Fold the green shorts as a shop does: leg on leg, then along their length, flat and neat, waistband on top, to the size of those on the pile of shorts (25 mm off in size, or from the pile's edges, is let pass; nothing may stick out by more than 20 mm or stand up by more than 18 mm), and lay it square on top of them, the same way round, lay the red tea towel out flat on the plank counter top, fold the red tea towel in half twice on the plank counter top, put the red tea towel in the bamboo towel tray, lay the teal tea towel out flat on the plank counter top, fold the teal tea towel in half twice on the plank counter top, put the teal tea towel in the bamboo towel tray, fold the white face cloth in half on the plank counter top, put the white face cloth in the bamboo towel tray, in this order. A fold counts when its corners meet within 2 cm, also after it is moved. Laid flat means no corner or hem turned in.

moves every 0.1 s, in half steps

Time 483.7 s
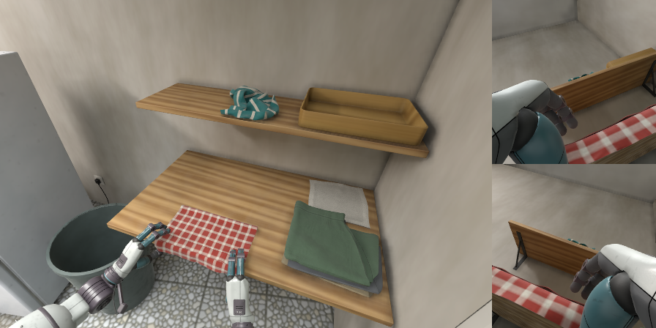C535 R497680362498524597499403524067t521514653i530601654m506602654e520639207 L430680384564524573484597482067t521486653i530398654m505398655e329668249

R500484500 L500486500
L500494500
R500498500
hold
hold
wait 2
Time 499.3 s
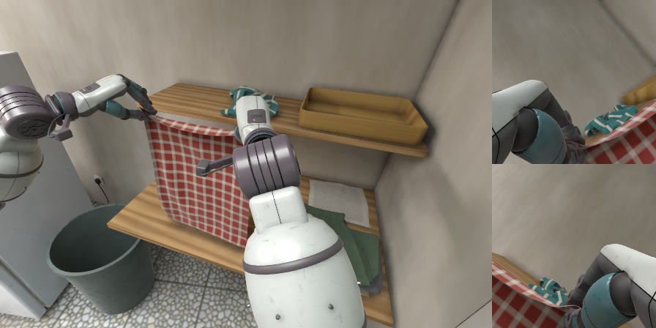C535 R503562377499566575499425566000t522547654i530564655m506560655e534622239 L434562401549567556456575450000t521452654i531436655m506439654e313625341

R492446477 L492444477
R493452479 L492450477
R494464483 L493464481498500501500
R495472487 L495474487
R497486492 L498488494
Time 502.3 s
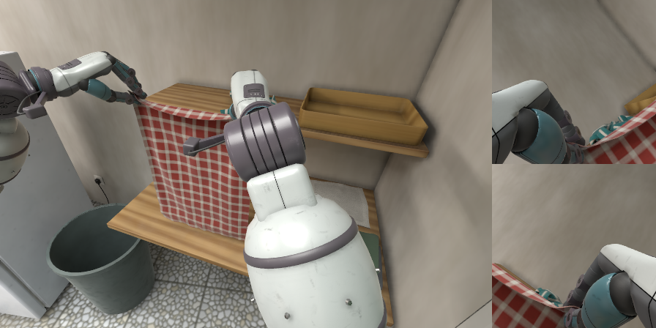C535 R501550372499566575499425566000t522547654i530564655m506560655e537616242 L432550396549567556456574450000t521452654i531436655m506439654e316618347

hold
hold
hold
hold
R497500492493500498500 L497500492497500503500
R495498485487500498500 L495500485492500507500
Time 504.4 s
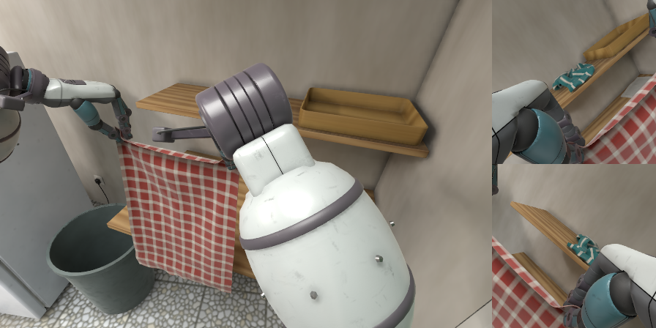C535 R495568354499595532499468595000t522548654i530564655m506560655e547600242 L426568378521595524438532429000t521452654i531436655m506439654e315604356

R521502554521500499500 L517504555516500486500
R522510556522500501500 L517510560518500485500e497544473
R521514554523500500500 L515514556518500485500e498550469
R519522548521500499500 L515520550516500486500
R517522543519500500500 L513522544515500488500
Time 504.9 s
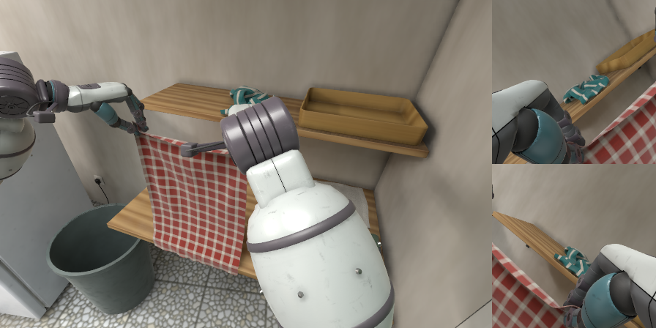C535 R500571368499588548498452588000t522548654i530564655m506560655e543608241 L431570392532588536442548434000t521452654i531436655m506439654e313613350

R513530538515502501500 L512532540512500492500
R513538536513502500500 L511540538510500492500
R513542536513500500500 L511544538510500492500
R513546536513500500500 L511546537510500492500
R512546534513500500500 L510546535510500492500
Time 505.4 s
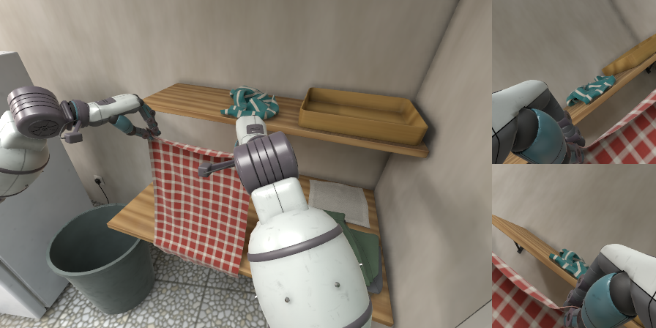C535 R503580378499582558499442582000t522547654i530564655m506560655e537618238 L435580402538582543446557439000t521452654i531436655m506439654e310621343

R512546534510500499500 L512544534510500492500
R512544534510500499500 L513542536508500493500
R513542536509500501500 L513542536506500494500
R513540536509500501500 L511542538506500494500
R513542536508500499500 L513542536506500494500
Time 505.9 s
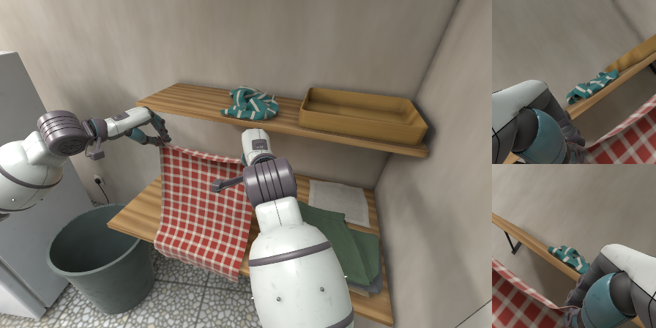C535 R507591388498577564499436577000t522547654i530564655m506560655e532625238 L438591412542577548449564442000t521453654i531436655m506439654e310628336

R513542536508502499500 L511540537506500494500
R513540536509502501500 L512540534506500494500
R511536532509500501500 L510536535507500495500
R510532528508500499500 L510532528507500495500
R508524523 L508524523
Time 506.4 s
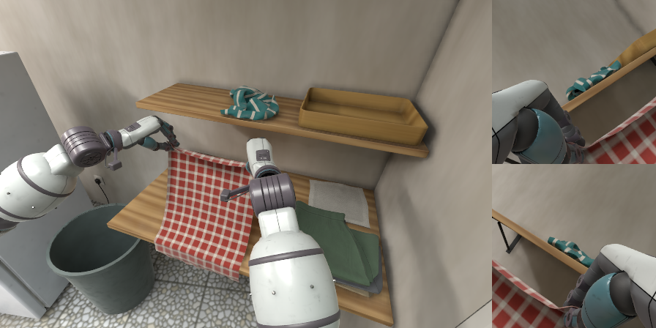C535 R510600397499572569499431572000t522547654i530564655m506560655e527630239 L441600421546572552452569446000t521453654i531437655m506439654e312633332

R505518515504500499500 L505518515503500497500
R503508508 L503506508
L501504502
R500500500
hold
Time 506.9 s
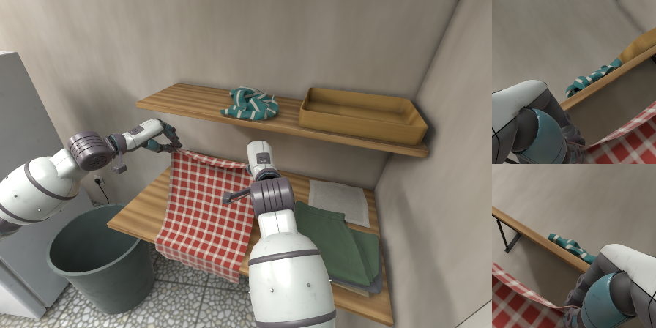C535 R510603399499571571499429571000t522547654i530564655m506560655e526631240 L442603423547571553453571447000t521453654i531437655m506439654e313634331

hold
hold
hold
hold
hold
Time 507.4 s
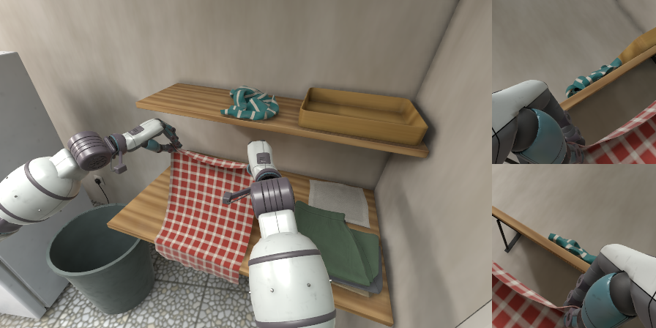C535 R510603399499571571499429571000t522547654i530564655m506560655e526631240 L442603423547571553453571447000t521453654i531437655m506439654e313634331

hold
hold
hold
hold
hold
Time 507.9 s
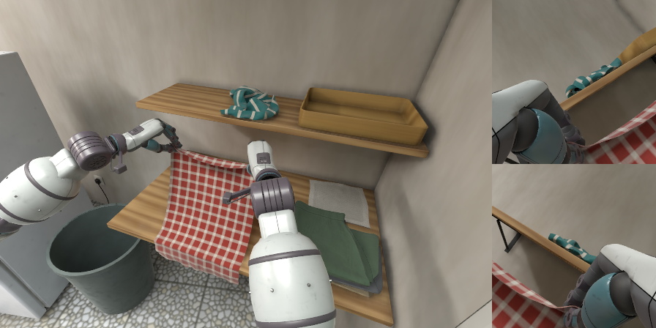C535 R510603399499571571499429571000t522547654i530564655m506560655e526631240 L442603423547571553453571447000t521453654i531437655m506439654e313634331

R502504506503500501500 L503504508
R505510515 L503510516502500499500
R509518525504500501500 L509516525503500497500
R511520532506500500500 L511520530505500496500e510504499
R513526538506500500500 L511526538504500494500e515504499
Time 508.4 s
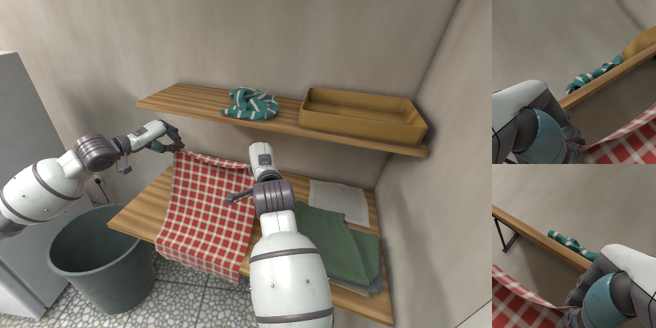C535 R512606404499569573499427569000t522547654i530564655m506560655e524632242 L443606427548569554454572448000t521453654i531437655m506439654e315635331

R515526542508500499500 L513526542506500494500e518506498
R515528542508500499500 L515530543506500494500e523508498
R515530542508500499500 L515530542507498495500
R515532542507500502500 L513530542505498496500
R515532542506500500500 L515532542505500496500
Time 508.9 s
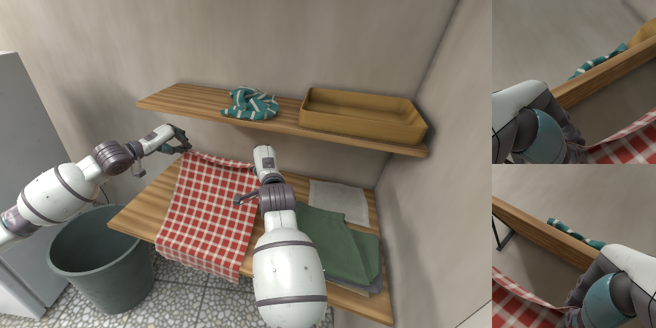C535 R516613415499564577499423564000t522547654i530563655m506560655e522632248 L447613439551564558458577452000t521453654i531437655m506439654e320636331

R515532542504500501500 L515534543505500496500
R515536542504500501500 L513536542503500497500
R515534542504502501500 L513534542503500497500
R515532542506502498500 L515532542503500497500
R513528542506500500500 L515528542503500497500
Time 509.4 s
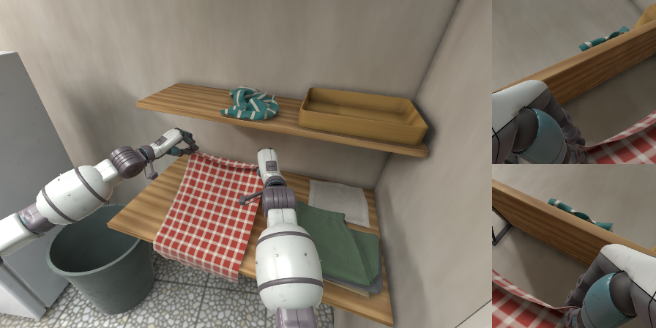C535 R520622426499561580499420561000t522547654i530563655m506560655e522629255 L451622450553561559460579454000t521453654i531437655m506439654e327636333

R515524543 L515522543503500497500
R516518545 L516518545504500499500
R517516547502500499500 L515516548
R517514547 L515512548
R517512547 L517512547
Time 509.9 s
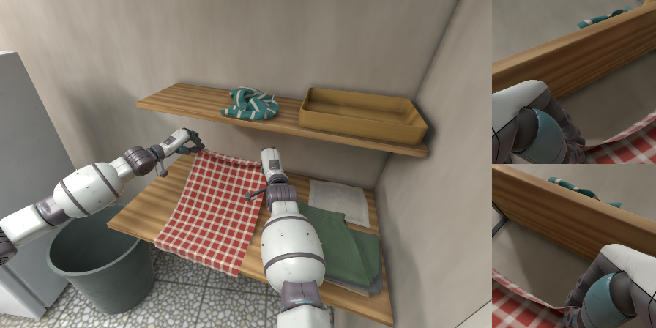C535 R523626437499558581499419558000t522547654i530563655m506560655e525620266 L455626461553559561461581456000t521453654i531437655m506439654e334631339

R517510549 L517510549
R519508548 L516508552
R518504547 L515508548
R515504542 L515504542
R511502532 L511500532
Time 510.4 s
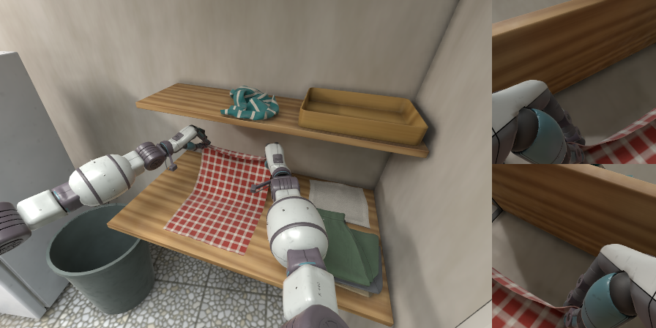C535 R528629450498558581499419558000t522547654i530563655m506560655e527606279 L460629474553559561461581456000t521453654i531437655m506439654e342622347

R508500523 L508498523
R504500511 L504500511
hold
hold
hold
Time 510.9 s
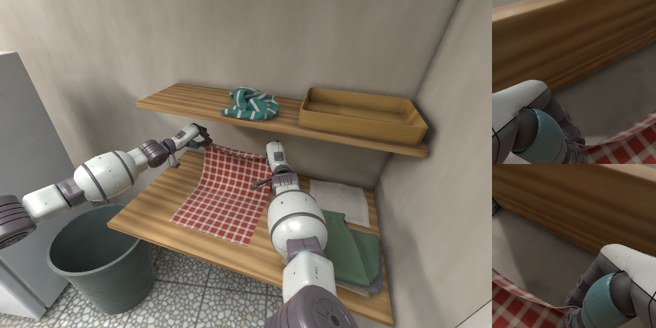C535 R529629453499558581499419558000t522547654i530563655m506560655e526603283 L461629477553559561461581456000t521453654i531437655m506439654e344619349

hold
hold
hold
hold
hold
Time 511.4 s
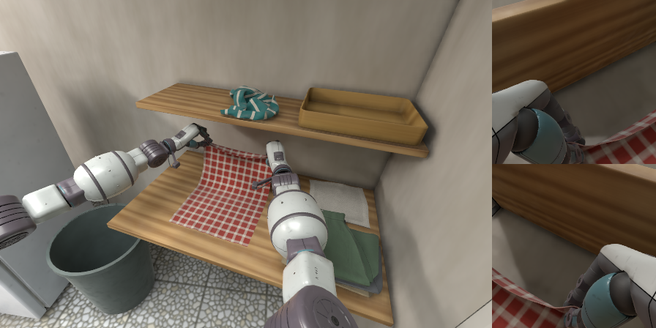C535 R529629453499559581499419559000t522547654i530563655m506560655e526603283 L461629477553559561461581456000t521453654i531437655m506439654e344620349

hold
hold
R498500494 L497500492
R495498487 L495498485
R491498475 L492498477
R489496470 L489496470
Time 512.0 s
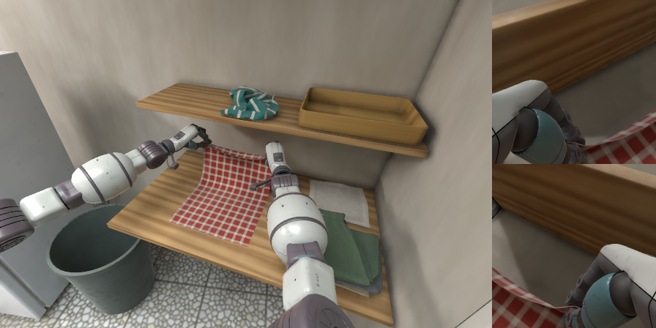C535 R529629452499559581499419559000t522547654i530563655m506560655e527606280 L460629475553559561461581456000t521453654i531437655m506439654e342622347

R487498464 L487496464
R486498460 L484498461
R485498458 L485498458
R485500457 L485500457
R485500457500500500500 L487500458
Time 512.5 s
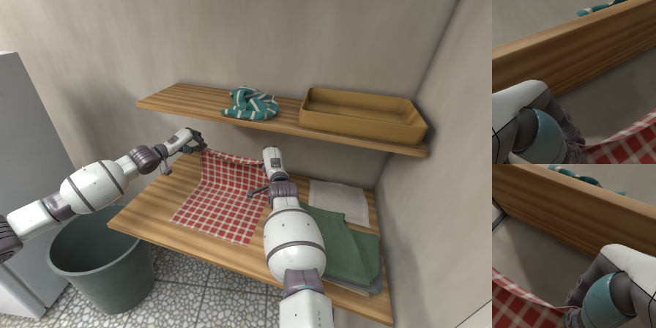C535 R525628440499559581499419559000t522547654i530563655m506560655e526617268 L456628464553559561461581456000t521453654i531437655m506439654e336630340

R485502458 L485502458
R484504461498500501500 L485504458498500501500
R484508461 L485510458
R486510460498500501500 L489510462498500501500
R487514462498500501500 L489514463499500503500
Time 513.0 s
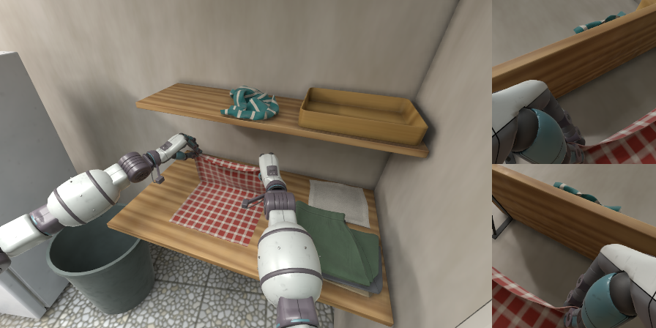C535 R521629430499560580499420560000t522547654i530563655m506560655e522627258 L452629454553560560460580455000t521453654i531437655m506439654e330637333

R488518466497500499500 L490518465497500503500
R489524468496500499500 L488524466
R489528468 L487528469496500501500
R488530470496500501500 L489532470
R488534470 L490532472499500503500
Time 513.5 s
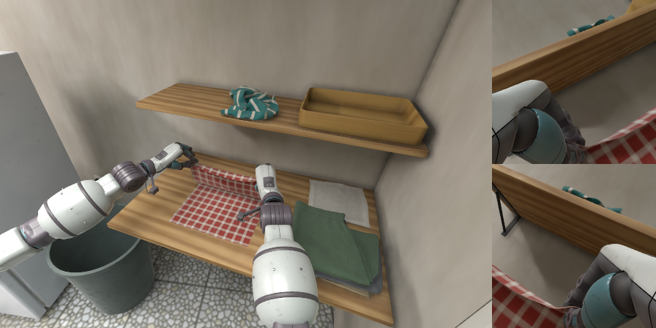C535 R518636421499562578499422562000t522547654i530563655m506560655e520634250 L449635445552562559459578453000t521453654i531437655m506439654e326642326

R489534470 L491536469497500503500
R489534470497500499500 L489534470
R489532470496500499500 L489532468496500501500
R489530468 L489530470
R489530468496498501500e489518468 L489528470499500503500
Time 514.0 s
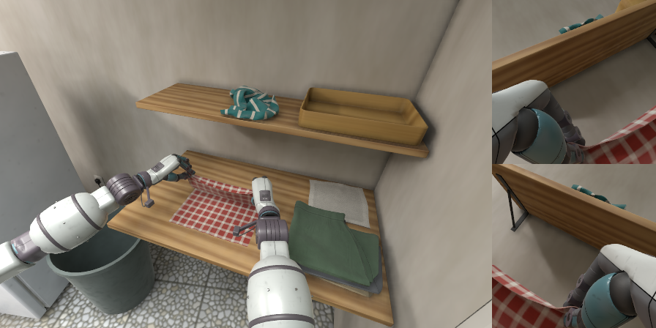C535 R515644413499564577499423564000t522547654i530563655m506560655e517639242 L446644437550565557458576451000t521453654i531437655m506439654e323647318

R489530468e489516470 L491530467499500503500e481512475
R489528470498500501500e489514470 L489528468499500503500e481512475
R489528468497500499500 L489528470
R489530468 L489530470498500501500
R491530469498500501500 L491530469496500501500
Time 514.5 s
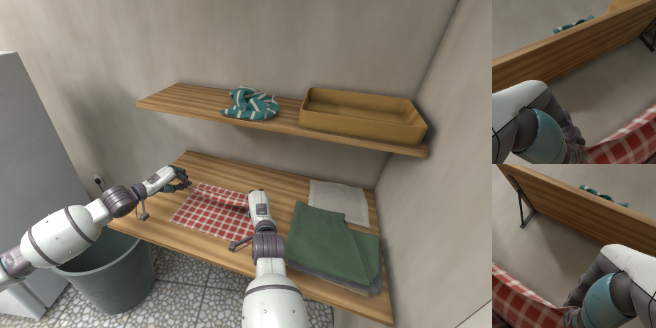C535 R513651405499566575499425566000t522547654i530563655m506560655e514642233 L444651429549566557457575451000t521453654i531437655m506439654e320651310

R489530470496500501500 L491530469
R490528472 L489530470499500503500
R489532470497500499500 L489532470499500503500
R489532470497500499500 L489532470497500503500
R488532470 L490532472
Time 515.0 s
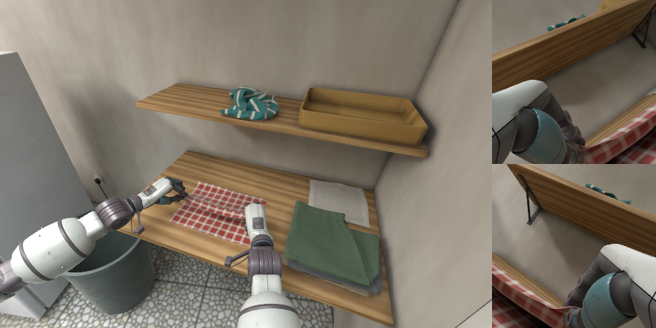C535 R510660397499568573499427568000t522547654i530563655m506560655e512645226 L441660421548568555455573449000t521453654i531437655m506439654e317655303

R491528475498500501500 L491530475
R493528479496500501500 L493526479498500501500
R497520484 L494520483
R495516487 L496516489499500503500
R497508492 L497508492
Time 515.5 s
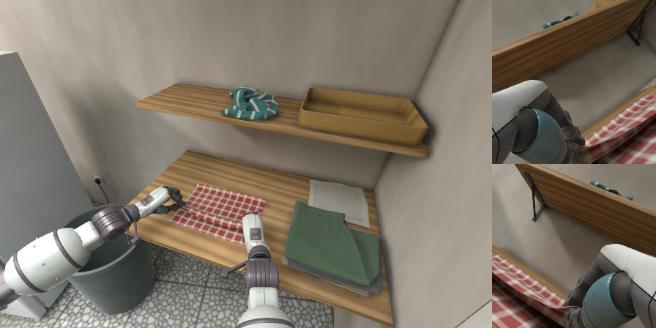C535 R508666391498569572499428569000t522547654i530563655m506560655e510647221 L439666415547569554454572448000t521453654i531437655m506439654e315657297

L499502498
hold
hold
hold
R501494504 L501494504
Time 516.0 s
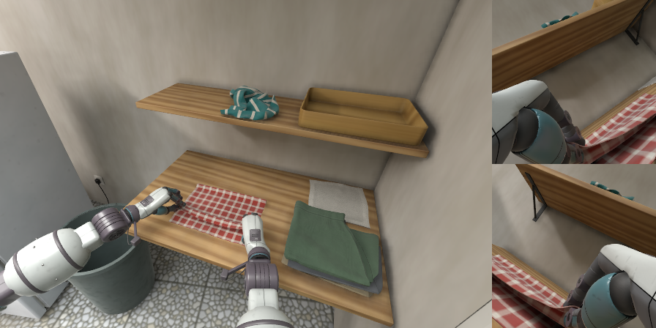C535 R508666391498569572499428569000t522547654i530563655m506560655e510647221 L439666415547570554454572448000t521453654i531437655m506439654e315657297

R501488508 L501488508
R503480516 L503482514
R503476520 L502478518499500498500
R503472522502500499500 L504470524501500497500
R504470524 L505466526
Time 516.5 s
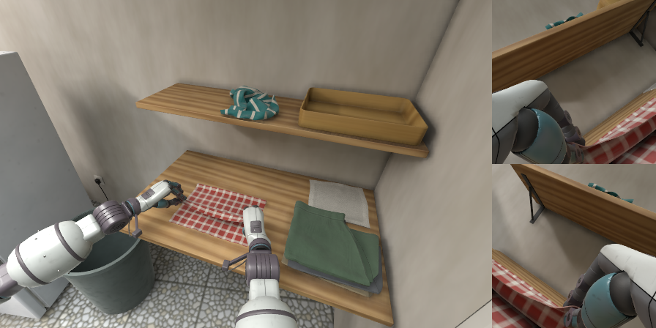C535 R508661396499569573499427569000t522547654i530563655m506560655e511646224 L440661420548569555455573448000t521453654i531437655m506439654e315655301

R506466523 L507464525
R509464525 L507464525
R508466523502500499500 L506468523502500499500
R508464523 L508466523
R507466521 L508466523
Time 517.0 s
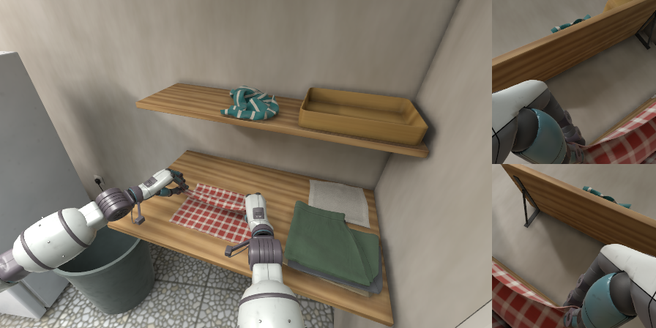C535 R510652402499568573499427568000t522547654i530563655m506560655e513644231 L442652426548568555455573449000t521453654i531437655m506439654e317651309

R508464523 L509462525501500497500
R508466523 L509466525
R508466523503500501500 L508466523
R507468519 L507466521
R505472515 L504470518502500499500
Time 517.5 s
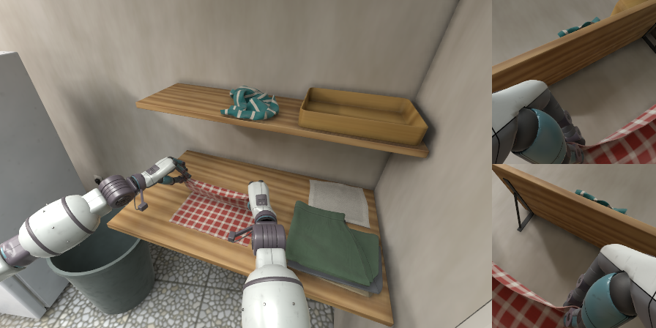C535 R512643407498567574499426567000t522547654i530563655m506560655e515641237 L444643432549567556456574449000t521453654i531437655m506439654e319647316

R505476513 L505478513
R503484509502500499500 L503484509
R502490506 L502490506
L501498502
hold
hold
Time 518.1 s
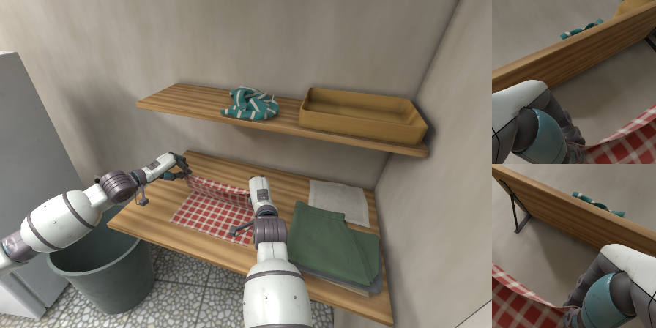C535 R513640409499567574499425567000t522547654i530563655m506560655e515640239 L444640434549567556456574450000t521453654i531437655m506439654e319646319

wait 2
R499506496 L499506496
R497512492 L497512491
R495520487 L495520485
R494524483498500501500 L493524481
R495532479 L493530479498500501500
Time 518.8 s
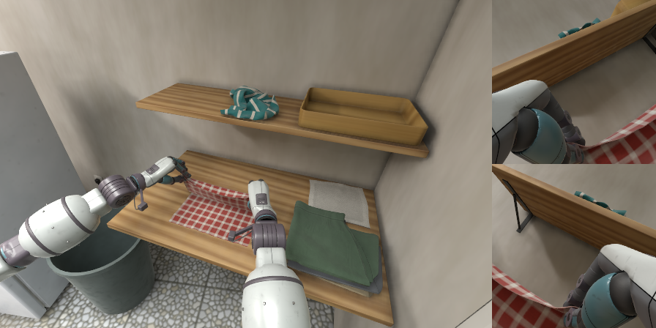C535 R512643407498567574499426567000t522547654i530563655m506560655e515642236 L444644431549567556456574450000t521453654i531437655m506439654e318648316

R494536477 L491534475
R491536475 L491536474
R491536475497500499500 L491538474
R491534475 L491536474499500503500
R491536475 L491534474
